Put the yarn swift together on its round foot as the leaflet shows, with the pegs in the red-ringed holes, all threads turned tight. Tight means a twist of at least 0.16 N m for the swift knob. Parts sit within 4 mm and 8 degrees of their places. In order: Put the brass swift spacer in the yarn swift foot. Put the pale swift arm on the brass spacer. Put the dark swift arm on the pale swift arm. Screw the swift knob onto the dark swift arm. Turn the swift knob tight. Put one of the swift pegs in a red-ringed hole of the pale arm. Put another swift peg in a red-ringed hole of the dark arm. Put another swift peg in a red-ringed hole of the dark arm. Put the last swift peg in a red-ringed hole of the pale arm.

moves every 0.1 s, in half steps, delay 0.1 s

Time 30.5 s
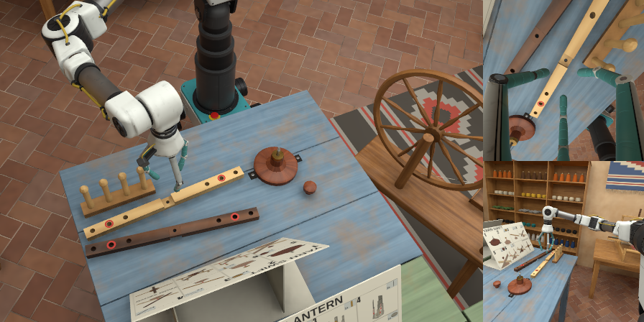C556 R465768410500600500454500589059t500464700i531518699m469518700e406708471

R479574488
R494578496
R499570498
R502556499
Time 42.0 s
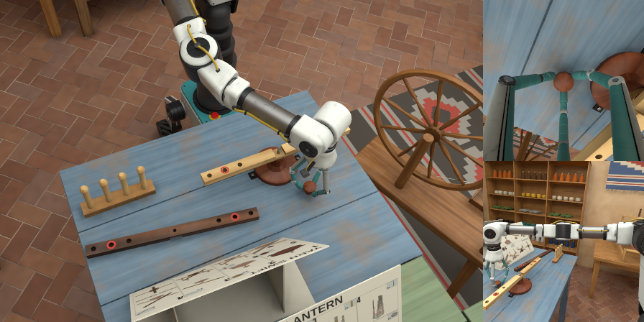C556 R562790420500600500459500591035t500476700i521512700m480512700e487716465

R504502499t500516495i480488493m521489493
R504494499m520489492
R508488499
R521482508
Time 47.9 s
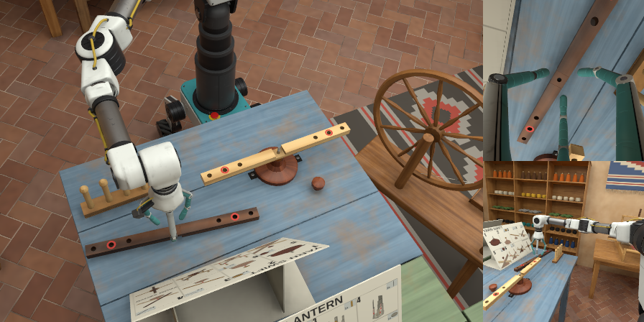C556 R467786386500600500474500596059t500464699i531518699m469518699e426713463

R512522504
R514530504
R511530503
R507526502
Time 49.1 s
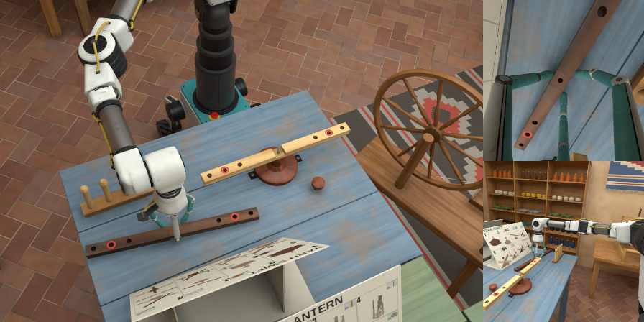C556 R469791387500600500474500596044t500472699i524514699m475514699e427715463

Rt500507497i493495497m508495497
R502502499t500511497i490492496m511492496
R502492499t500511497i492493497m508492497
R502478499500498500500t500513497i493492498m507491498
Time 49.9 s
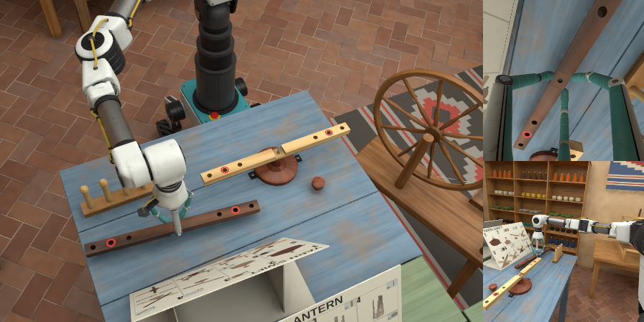C556 R470783387500600500468500595031t500474699i515512698m485512698e426713463

R544394532500454500500i495492497m505492497
R555404539500452500500
R561418543501452502500
R564428548503452501500
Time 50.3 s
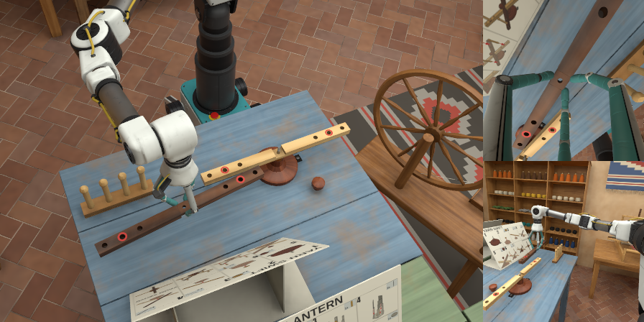C556 R477766392500600499445501583029t500474699i514512697m486512697e425706462

R568438551503450501500i497491498m503492498
R570446551502450499500
R570456553500450500500
R572462552500452500500
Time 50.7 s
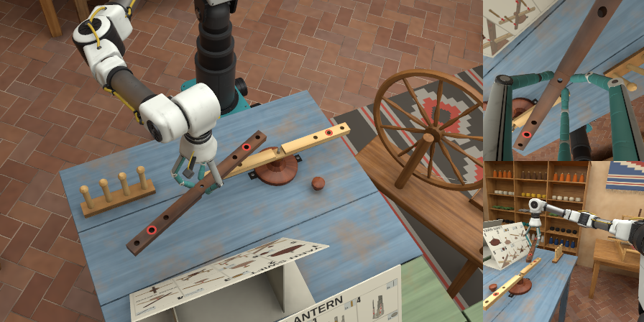C556 R488755401500600500423500564029t500474699i514512697m486512697e427702462

R575466553500452500500
R575472553502452499500i497491498m503491498
R575476555502450499500
R575482555502450499500
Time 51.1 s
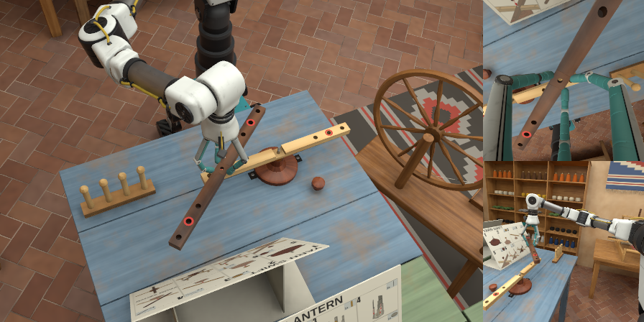C556 R499750410500600500409500541029t500474699i514512697m486512697e431700461

R578486556500452500500e522488495
R578490558500452500500e523478494
R581496560500452500500i498490498m502491498e524478496
R584502563502450499500
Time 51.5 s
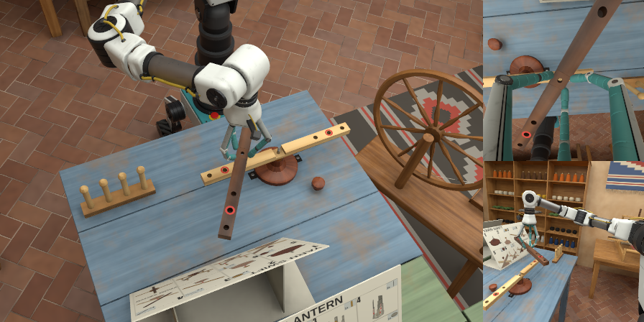C556 R512747419500600499401500514029t500474699i514512697m486511697e437698459

R587512564502450499500
R587522566502450499500i494494498m506494498
R587540564500452500500
R584554563500454500500
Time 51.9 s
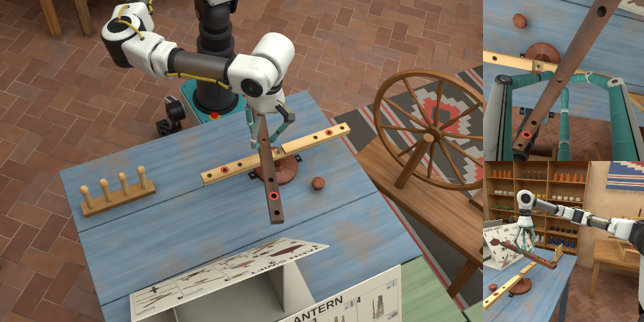C556 R526749430500600500401500485029t500474699i514512697m486512697e445697458

R570570551500460500500
R552576537502466499500
R530568520502476499500i495492497m505492497
R515550508
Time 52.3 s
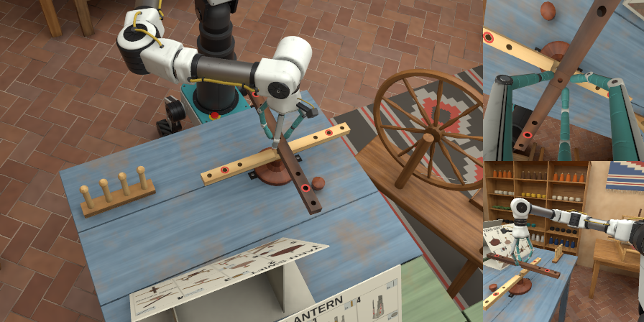C556 R536760438500600500407500463029t500474699i514512697m487512697e452702458

R504528501499494498500
hold
R502506499500498500500
Ri496492498m504492498
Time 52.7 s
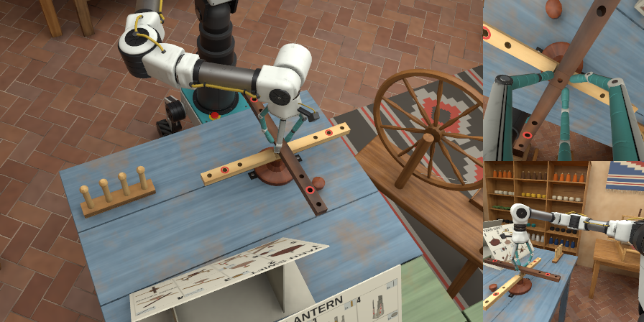C556 R537764439500600500409500459029t500474699i514512697m487512697e453705458

hold
hold
R502508499
R502514499499500498500
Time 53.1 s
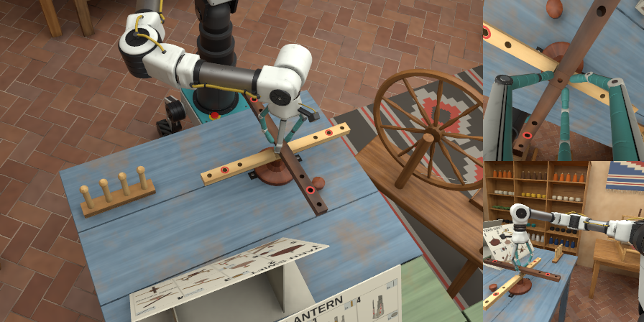C556 R537765439500600500409500458029t500474699i514512697m487512697e453705458

R502520499m503491498
R503522501499502496500
R503524501
R503524501
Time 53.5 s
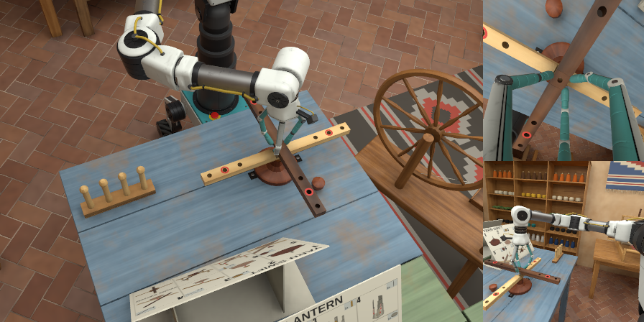C556 R537767439502600500409501459029t500474699i514512697m487511697e452707458

R502526499i495493498m505493498
R504524499
R504518499
hold
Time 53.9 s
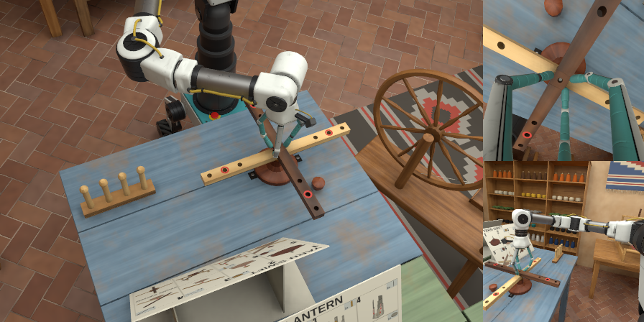C556 R537771440502600500409502459029t500474699i514512697m487512697e451709458

hold
hold
R501504497500498500500
R503504497503498501500
R503506497
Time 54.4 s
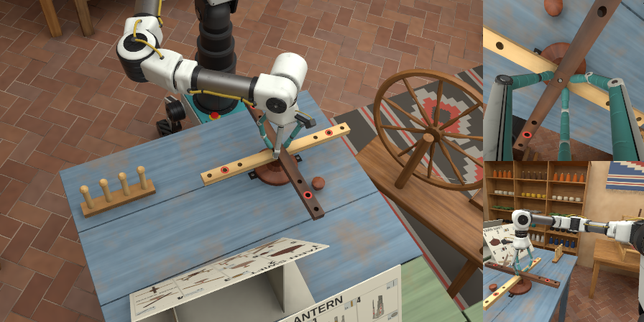C556 R537772439502600500409502459029t500474699i513512697m487512697e451709458

R503508497t500509498i496495498m504494498
R502508499t500503499i499498499m501498499
R502506499t500499500i501500500m499500500
Rt500499500i501500500m499500500
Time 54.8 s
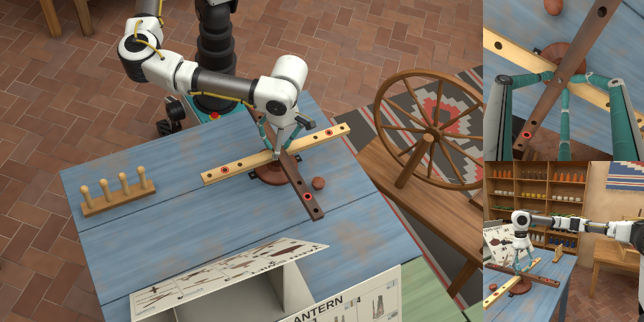C556 R537773439502600501409502458030t500473699i514512697m486512697e451709458

Rt500498500i502501500m498501500
Rt500498500i502501500m498501500
Rt500494500i507503500m493503500
Rt500493500i509503501m491503501
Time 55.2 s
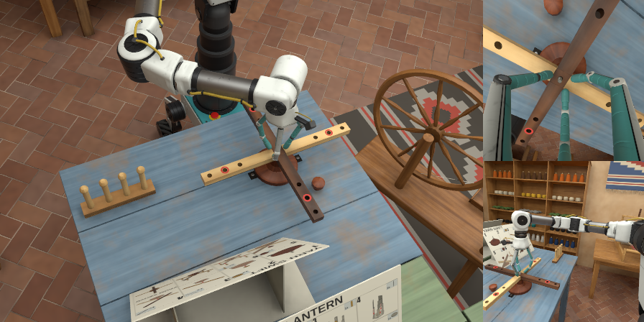C556 R537773439502600501409502458035t500471699i516514697m484514697e451709458

Rt500493501i509502502m491502502
Ri506501502m494501502
Rt500497501i503500501
hold
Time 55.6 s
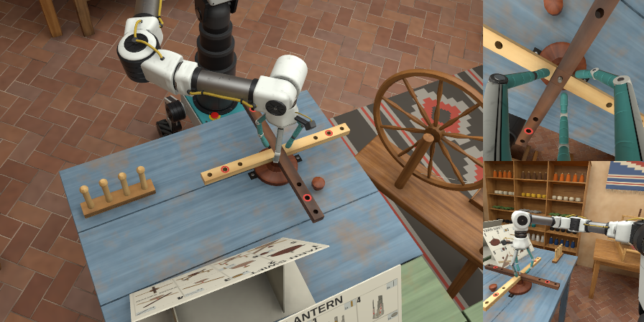C556 R537773439502600501409502458052t500464699i526516699m474516699e451709458

Ri501500500m499500500
hold
Rt500499500
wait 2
R504494499t500500501
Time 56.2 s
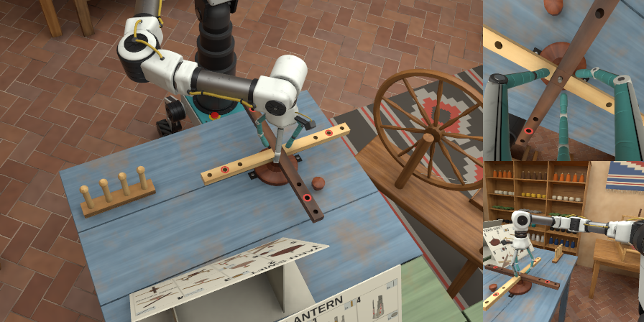C556 R537773439502600501409502458053t500464699i527516699m473516700e451709458

R504482499t500502500i499499500m501499500
R511464494t500505500
R522452489t500505499i495497499m505496499
R549456475t500502500i499500500m500499500
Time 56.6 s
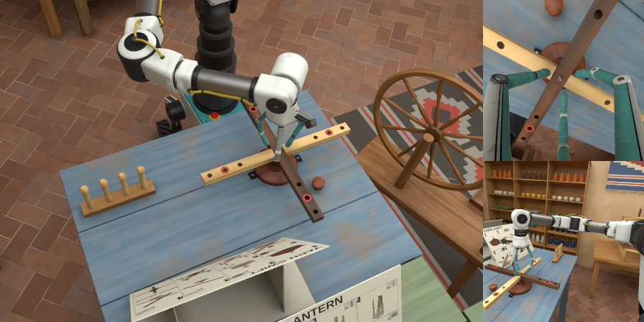C556 R537770439502600501409502458051t500467700i527515699m473516700e452708458

R574470463t500501500i501500500m499501500
R599496450499498503500
R614522443m499501500
R616550443
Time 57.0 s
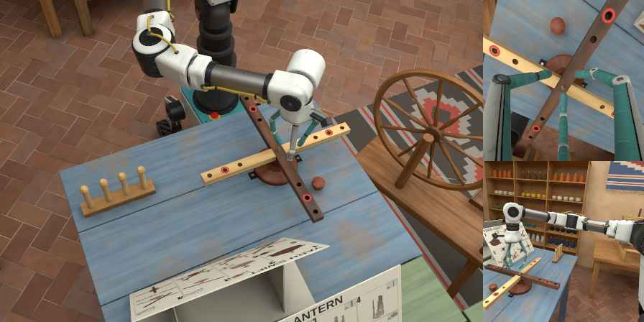C556 R547764434501600501409502458048t500469700i526515699m474515699e464704458

R607570448
R583584458
R559586470496502501500
R535574480
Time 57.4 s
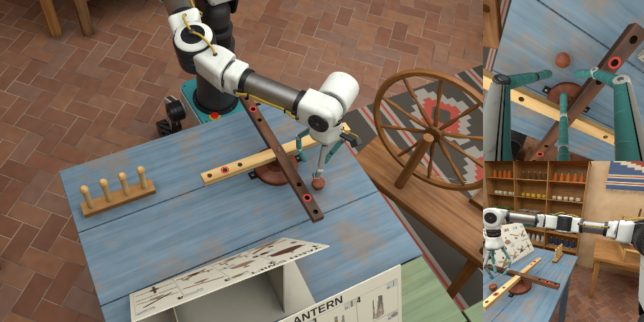C556 R564773426500600502409501458048t500469700i526515699m474515699e486706464

R520554489
R508532493
hold
hold
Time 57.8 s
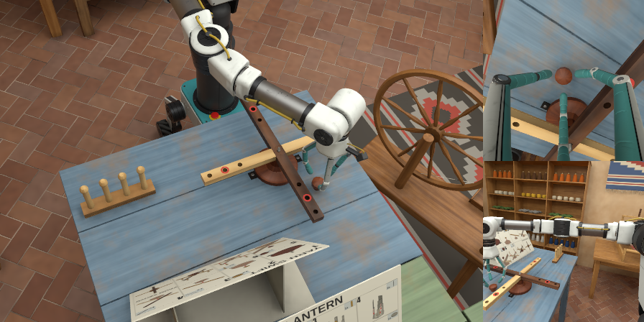C556 R568783423500600500409500458048t500469700i526515699m474515699e492710466

hold
hold
R504510499500498500500
R504518499
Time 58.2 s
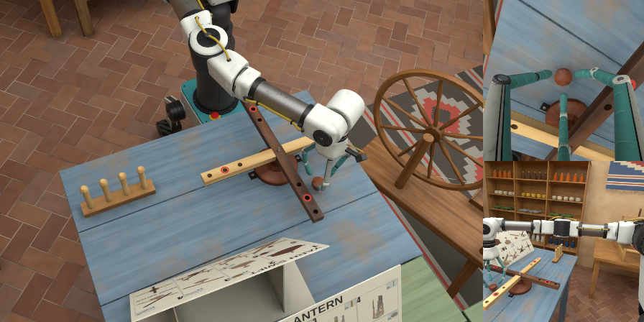C556 R568783423500600500409500458048t500469700i526515699m474515699e492710466

R504528499
R504534499
R504534499
R504530499
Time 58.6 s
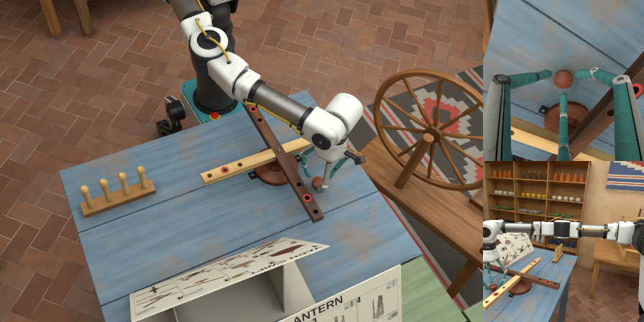C556 R568787423500600500409500458048t500469700i526515699m474515699e492712466

hold
hold
hold
Rt500503500i498499500m502499500
Rt500508500i493497500m507496500
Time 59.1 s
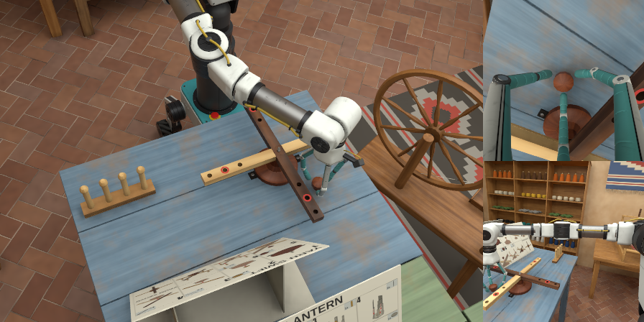C556 R568790424500600500409500458048t500469700i526515699m474515699e492713467

Rt500512500i490495500m510494500
Rt500503499i497498499m503498499
Rt500511496i486492495m514492495
Rt500521492i474485489m526485489
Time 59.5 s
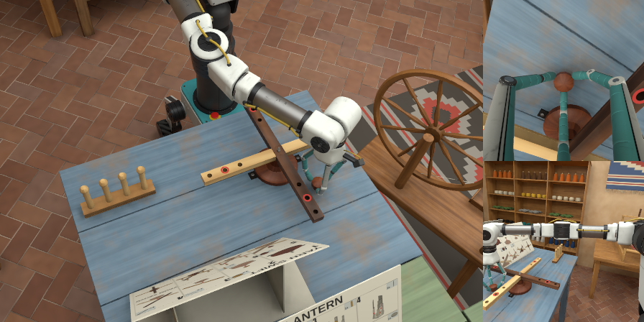C556 R568790424500600500409500458035t500477700i521512699m479512700e492713467

Rt500527490i467481485m533481485
R504494499i468480486
R504484499500498500500t500524492
R502466499500490500500m533480485
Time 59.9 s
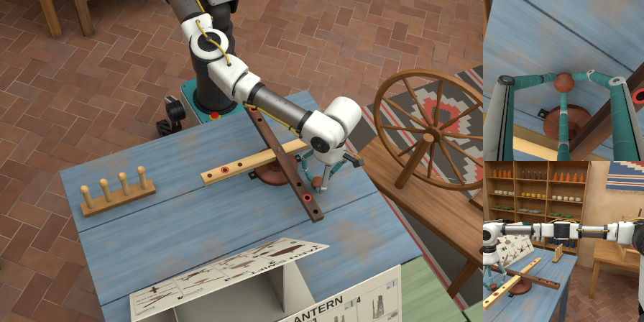C556 R568790424500600500409500458031t500480698i519512698m481512698e492713467

R500450500500480500500
R496438501500468500500
R491430503500462500500
R484432508501456502500
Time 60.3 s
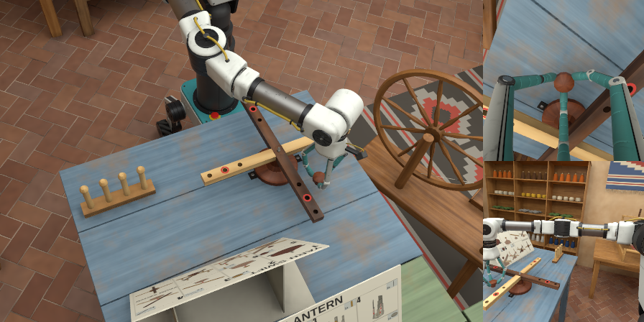C556 R568782424500600500414500449031t500480698i519512698m481512698e491710466

R478436511503454501500
R473442513503454501500
R470448516503454501500
R466452518500454500500
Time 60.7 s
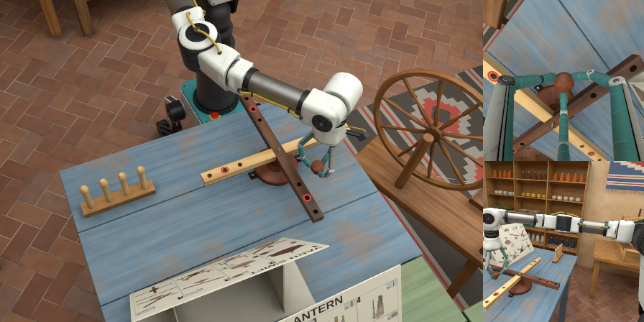C556 R564771426500600500429500429031t500480698i519512698m481512698e485704463

R463458523500454500500
R459464524500454500500
R456468525501454502500
R450474527503454501500
